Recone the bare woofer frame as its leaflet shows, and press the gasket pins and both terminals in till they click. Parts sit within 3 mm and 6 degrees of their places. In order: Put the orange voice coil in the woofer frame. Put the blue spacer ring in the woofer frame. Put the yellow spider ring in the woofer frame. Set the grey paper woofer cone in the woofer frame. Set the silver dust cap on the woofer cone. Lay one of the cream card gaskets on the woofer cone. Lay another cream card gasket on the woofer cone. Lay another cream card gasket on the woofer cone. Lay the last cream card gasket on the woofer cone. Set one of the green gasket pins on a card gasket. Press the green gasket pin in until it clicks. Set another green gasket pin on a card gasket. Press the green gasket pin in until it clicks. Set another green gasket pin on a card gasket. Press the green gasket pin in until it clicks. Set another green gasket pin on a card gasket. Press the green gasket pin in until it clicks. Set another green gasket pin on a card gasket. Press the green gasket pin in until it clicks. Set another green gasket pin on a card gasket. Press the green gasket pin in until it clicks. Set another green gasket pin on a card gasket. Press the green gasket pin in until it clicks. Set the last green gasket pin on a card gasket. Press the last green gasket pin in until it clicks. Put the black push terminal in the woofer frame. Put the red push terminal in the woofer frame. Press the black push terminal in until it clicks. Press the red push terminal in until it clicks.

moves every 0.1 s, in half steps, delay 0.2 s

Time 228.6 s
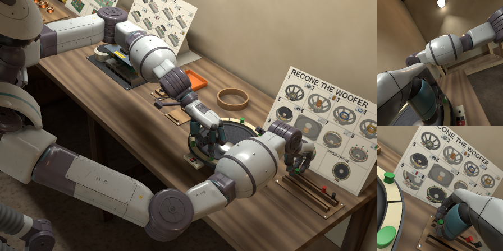C537 R602783564506600504578493563018t521539654i534577655m509578654e495741469 L528759556521593472423534554000t529446600i526441653m508445593e435712683

hold
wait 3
Rt500504500i500496500m500497500 L502502500
Rt500506500i500495500m500495500 L502482500
Rt500506500i500494500m500495500 L502462504
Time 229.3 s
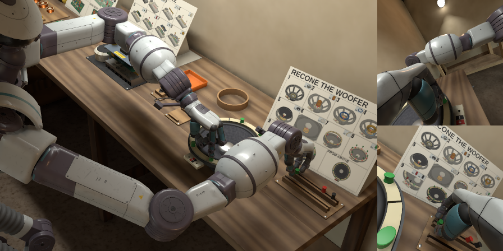C537 R602783564506600504578493563018t521539654i534577655m509578654e495741469 L528759556522593471423534554000t529446600i526440654m508445593e435713683

Rt500506500i500494500m500495500 L501452512i500501500e496458508
Rt500505500i500494500m500495500 L498468536i500499500
Rt500501500i500498500m500499500 L502488564
Rt500504498i499498499m500498498 L504500592
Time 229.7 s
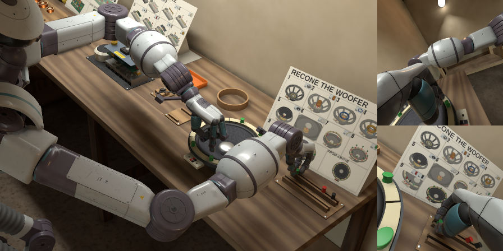C537 R602783564506600504578493563007t521545654i534571655m509573655e495741469 L528752557521594472423533554000t529446600i526441653m508445593e435708684

R500500502t501508497i499498498m500496497 L507502610i500499500e439476548
R500482502t501510496i499497498m500495497 L505502616
R500460500 L505500616
R500438500i499496499 L505500616
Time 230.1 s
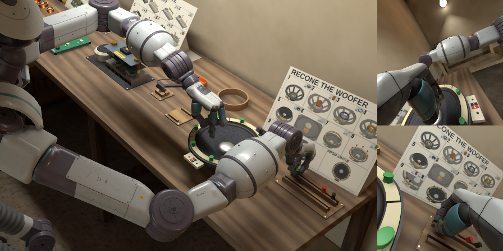C537 R602783564505600504578493563003t521547653i534569655m509572654e495741469 L529751575521594472423533554000t529446600i526441653m508445593e425703692

R500422500t500508498 L505500614e444496531
R498402500 L504502602e450500527
R490392497t500507498i499497499m500496499e513450489 L505502586
R471406490500496500500t500505498i500498499e506460474 L501506558
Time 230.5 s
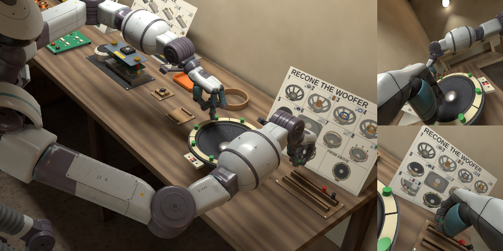C537 R602771564506600504578493563002t522548653i534569654m509572654e497736468 L530751599521594472423533554000t529446600i526441653m508445593e411702701

R451426483500492500500t500506498 L502506534
R422458477500484502500t500507498i499497499 L501508512
R402478470500478502500t500508498m499495498
R386496467500476502500
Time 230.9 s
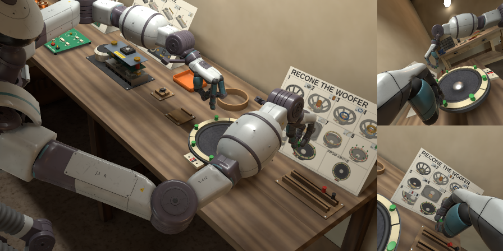C537 R596752562506600504576493565003t522547653i534569654m509572654e498728463 L531752613521594472423533554000t529446600i526441653m508445593e405703704

R380500465500476502500e459512410
R376502465500476504500t500508497e457506412
R382504467500476504500e457502420
R402518474500480504500
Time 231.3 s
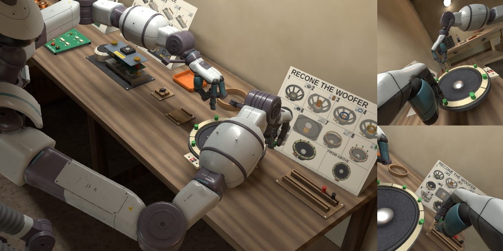C537 R570749555506600505563492577002t522548653i533569654m509572654e488731441 L531752613521594472423533554000t529446600i526441653m508445593e405703704

R429530480500486504500
R461538488500492504500
R486536495500496504500
R496526500t499506498m500496498
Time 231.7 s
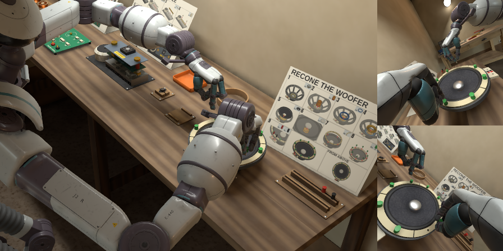C537 R552751551506600506554492584002t522548653i533569654m509572654e482732432 L531752613521594472423533554000t529446600i526441653m508445593e405703704

Rt499505499i500498500
hold
Rm500497499
Rt499506498
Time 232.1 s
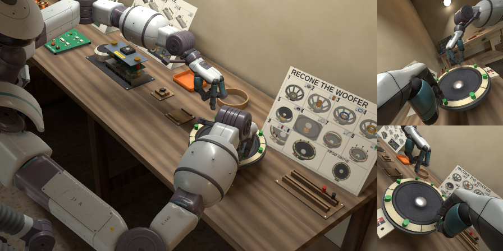C537 R550756550504600506552493585003t521547653i533569655m509572654e481734430 L531752613521594472423533554000t529446600i526441653m508445593e405703704

hold
hold
Ri499498499m500496498
Rt499506498
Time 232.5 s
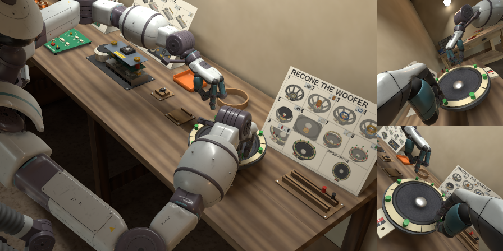C537 R550756550504600506552493585003t521547653i534569655m509572654e481734430 L531752613521594472423533554000t529446600i526441653m508445593e405703704

hold
Rt499507498
hold
R498502500
R496506500500500498500i500497499m500495498
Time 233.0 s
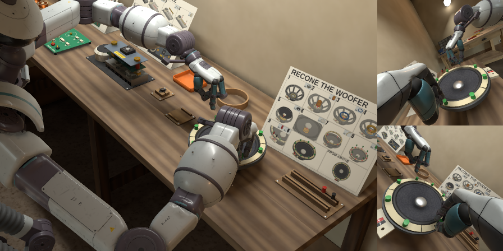C537 R550756550504600506552493585003t521547653i533569655m509572654e481734430 L531752613521594472423533554000t529446600i526441653m508445593e405703704

R496508502500500496500
R498510502t499508498
R500512500
R500512498
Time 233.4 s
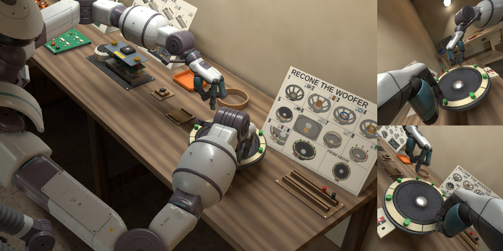C537 R550757550505600506552492585002t521547653i534568654m509572654e480735430 L531752613521594472423533554000t529446600i526441653m508445593e405703704

R500512500
R500512500
R500514500
R500518500
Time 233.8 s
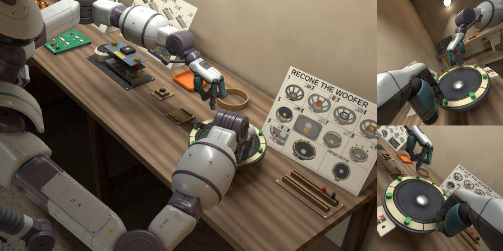C537 R550759550506600506552492585002t521548653i534568654m509572654e480736429 L531752613521594472423533554000t529446600i526441653m508445593e405703704

hold
R500510500
hold
hold
R502502500500500500500
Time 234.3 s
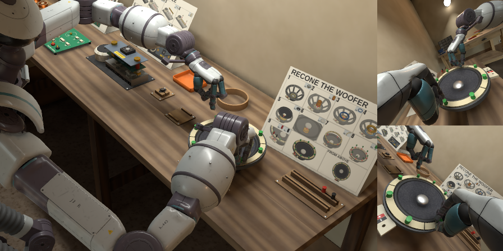C537 R550761550506600506552492585002t521548653i534568654m509572654e479736429 L531752613521594472423533554000t529446600i526441653m508445593e405703704

hold
hold
R500502500
R500500500
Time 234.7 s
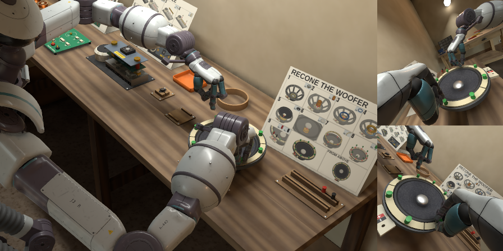C537 R550761550506600506552492585002t521548653i534568654m509572654e479736429 L531752613521594472423533554000t529446600i526441653m508445593e405703704

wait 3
Rt500507497i499498499
R500502500t500504499i500499500m500497499
R498506500t500500501i501500500m500499500
R498508500t500499500i500501500m500501500
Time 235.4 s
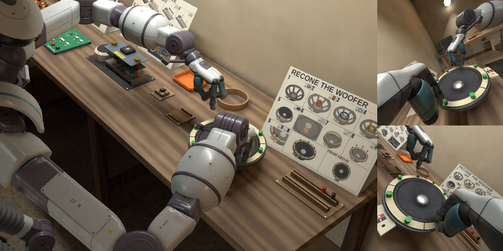C537 R550761550506600506552492585002t521548653i534568654m509572654e479736429 L531752613521594472423533554000t529446600i526441653m508445593e405703704

Rm500501500
Rt500499499i499502500m500502500
Rt500498500i500502500m500502500
Rt500494500i500507500m500506500
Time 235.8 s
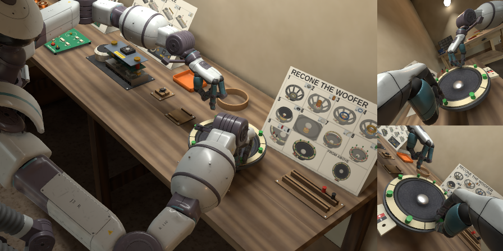C537 R550762550506600506552492585005t521546653i534569654m509573654e479737429 L531752613521594472423533554000t529446600i526441653m508445593e405703704

Rt500493500i500509500m500507500
Rm500507500
Ri500503500m500501500
R500498500i500499500m500498500
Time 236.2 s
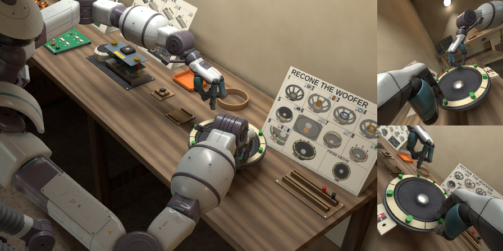C537 R550762550506600506552492585018t521540653i534577654m509580654e479737429 L531752613521594472423533554000t529446600i526441653m508445593e405703704

Rm500496500
R500486500 L503500488
R500470500 L510500469
R502458500 L521500443
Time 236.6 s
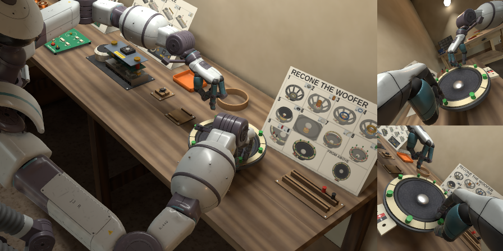C537 R550761550506600506552492585019t521539653i534577654m509578654e479736429 L531752612521594472423533554000t529446600i526441653m508445593e405703704

R504454500 L529500418e564486466
R526464494500504502500 L534502402e576484457
R555480489500508502500 L538500392e579488451
R587496483500510502500 L539502389e581496445
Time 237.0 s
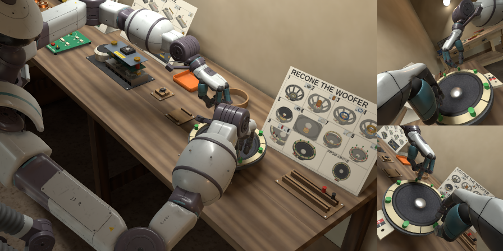C537 R550753550506600506552492585018t521539653i534577654m509578654e480734430 L536752599520594472423533554000t529446600i526441653m508445593e413702700

R611498479500514500500 L539498387e580498439
R623500477500516500500 L537500390e578502435
R627500474500518498500 L537500390e576506431
R629502474500518498500 L534500400e566508434
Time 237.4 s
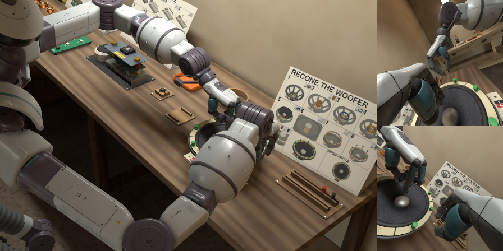C537 R570751546505600505559493580018t521539653i534577654m509578654e485732436 L543752576520594472423532555000t529446600i526441653m508445593e430701688

R629500474500518498500 L529502414e555510441
R629498476500518498500 L522506441e538510458
R627502476498518498500 L510516469
R619508479498516496500 L504516492
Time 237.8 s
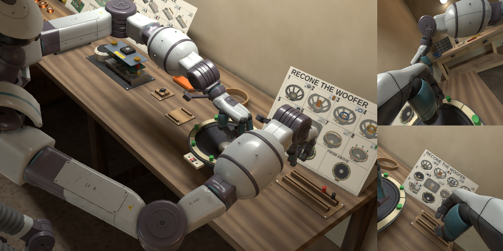C537 R597751540504600506569493572018t521539653i534577654m509578654e492729448 L550752556520594472423532555000t529446600i526441653m508445593e445701674

R603518482500516496500 L500512500
R577540485500514496500 L500512500
R551558489 L500514498
R528580492498502496500e501518522 L500516498
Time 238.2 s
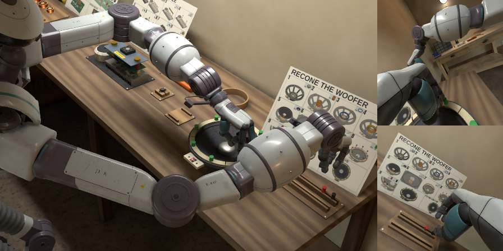C537 R620754536504600505577494564018t521539653i534577654m509578654e500724465 L551755554520594472423533554000t529446600i526441653m508445593e447704671

R512594495 L500518500
R504588498 L500518500i499498501
R500576500 L498524500
R502556500 L500524500
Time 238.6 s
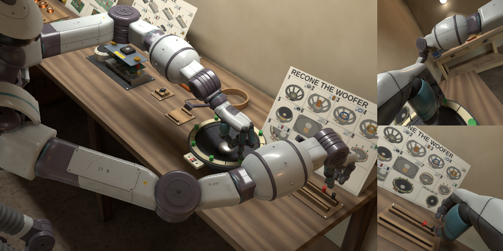C537 R625771534505600505578493563018t521539653i534577654m509578654e500727472 L551758553521594472423534554000t529446600i526440654m508445593e447705671

R502546500 L500524502i500502500
R502528502
R502514502 Li501504499
Li500502499
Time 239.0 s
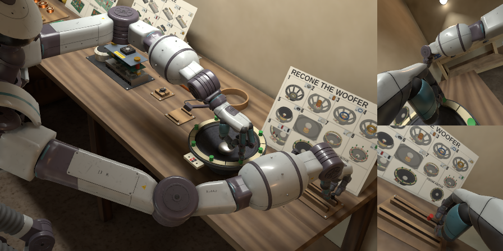C537 R625782534506600504578493563018t521539653i534577654m509578654e499733473 L551758553521593471423534554000t529445600i525436655m508445593e447707671

Li500503499
Li501505499
Li501506498
hold
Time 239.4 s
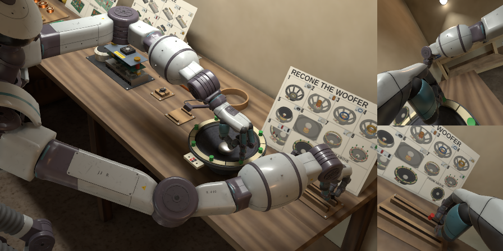C537 R625782535506600504578493562018t521539653i534577654m509578654e499733473 L551758553522593471423534554000t529445600i525435655m508445593e447707671

R504504500 Li501508497
hold
R504504500 Li501506498
hold
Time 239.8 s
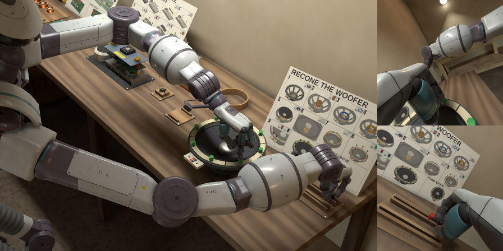C537 R625782534506600504578493562018t521539653i534577654m509578654e499733473 L551758553521593471423534554000t529446600i526441653m508445593e447707671

Li500503499
hold
L500498500
R502502496m500499500 L502476500
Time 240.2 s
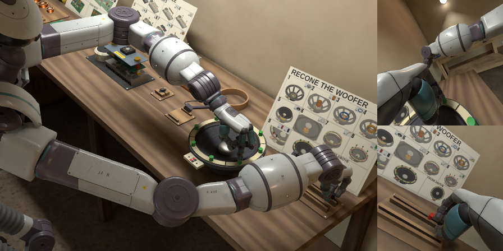C537 R625783534506600504578493562018t521539653i534577654m509578654e499733474 L551759553521594471423534554000t529446600i526441653m508445593e447707671

Rt501504500i500497500m500496500 L498462504e496470506
Ri500496500m500495500 L489456513i500501500
Rt500505500i500496500m500495500 L468470536i500499500
Rt500504500i500496500m500495500 L448488561
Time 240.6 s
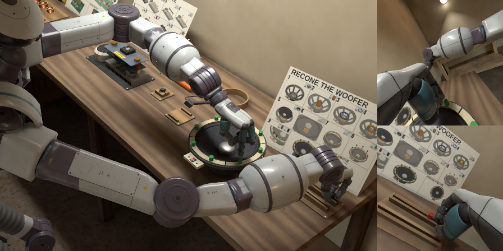C537 R626783534506600504578493562015t521540653i534575654m509575655e499733473 L551754554521594472423533554000t529446600i526442653m508445593e447704671

Rt500504500i500496500m500499500 L431500580i500500501e426494575
R500500502t500504500i500496500m500500499 L419502591e415490579
Rt500504500i500495500 L415500593i500499500e405490580
Rt500500499i499500500m500498500 L415500593e400492574
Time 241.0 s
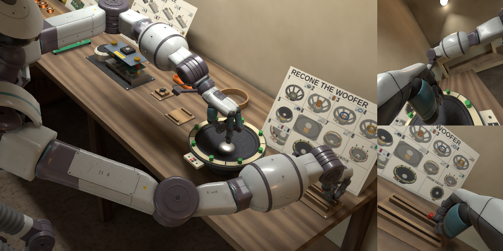C537 R626783534506600504578493562006t521545653i534571655m509572655e499733473 L539751567521594472423533554000t529445600i526440654m508445593e437702682

R500484500t500503499i499499499m500496499 L415498593e392490571
R500464500t501506497i499498498m499494498 L415502593e392488563
R500432500t501507498m499496498 L415502593
R500410500 L415502593
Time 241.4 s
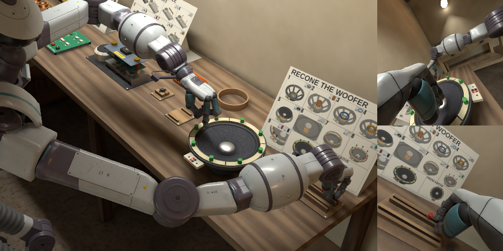C537 R626781534506600504578493563004t521546653i533569654m509571654e499733473 L522751587522594472423534554000t529446600i526441653m508445593e416700699

R494394500t500505499e507452484 L416498595
R484394501e505454476 L416500595
R462412504500498502500i499497500m500496499 L421500587
R436438510500494502500t500506498 L430502576
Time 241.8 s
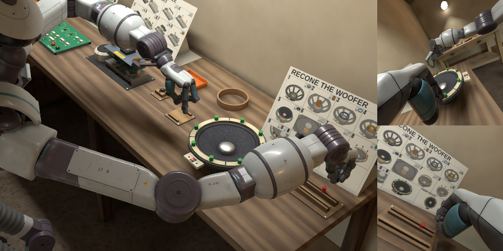C537 R624759534506600504578493562002t522548652i533569654m508571654e500723469 L502751610522594472423534554000t529446600i526441653m508445593e384699712

R411466511500490500500i499497499m500496498 L449504557
R389486515500488502500 L468506536
R377498517500488502500t499507498i500496499m500495498e463526416 L485508517
R375502520502486502500e461520420 L496504506
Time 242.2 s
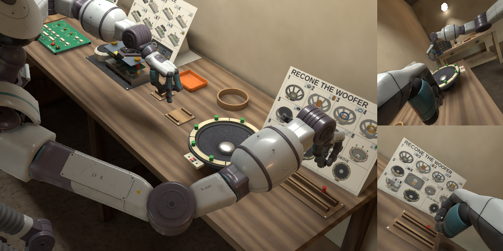C537 R610749537507600504575492566001t522548652i533569654m508570654e498724459 L491751622522594472423534554000t529446600i526441653m508445593e368700715

R373504520502486504500e462516428
R371502520500488504500
R371502520500488504500
R371502520500486504500
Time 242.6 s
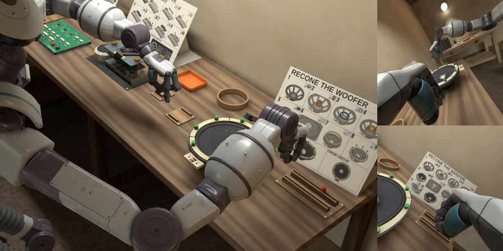C537 R583749541506600505569492572001t522548653i534568654m509570655e489729442 L490752623521594472423533554000t529446600i526441653m508445593e365700715

R371502520502486504500
R371500520502488504500e471500456
R371502520500488504500e474496460 Le500492500
R371502520500486504500
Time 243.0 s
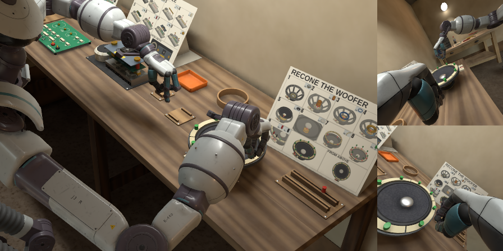C537 R556749545506600506562492578001t522548653i534567654m509570655e482732431 L490752623521594472423533554000t529446600i526441653m508445593e365700715

R373502520500486502500
R377504519500488502500
R399520516500490504500
R429538512500492504500
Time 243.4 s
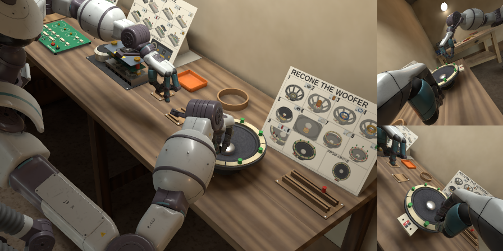C537 R526750550505600506554492584001t522548653i534567654m509570655e475732422 L490752623521594472423533554000t529446600i526441653m508445593e365699715

R460550506
R484544503t499505498i499499499m500496498
R496528502t499504499m500497499
hold
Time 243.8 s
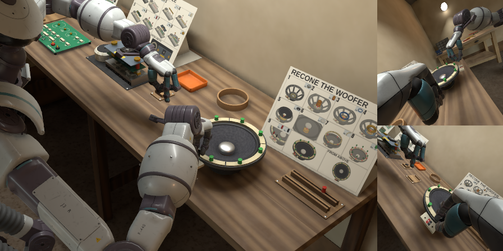C537 R515757552504600506551493586001t522548653i534567654m509570655e473734420 L490752623521594472423533554000t529446600i526441653m508445593e365699715

R500502500
hold
hold
hold
hold
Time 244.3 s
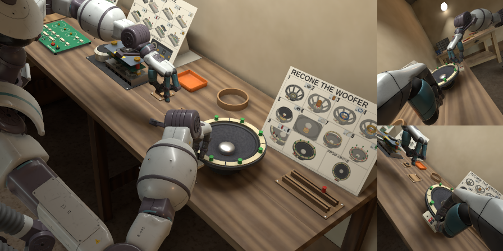C537 R515760552503600506551493586002t521548653i533568654m509571655e472736419 L490752623521594472423533555000t529446600i526441653m508445593e365699715

R498498500
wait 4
R500506502498500500500
R500510502e504494504
R500512502496500498500e504496502
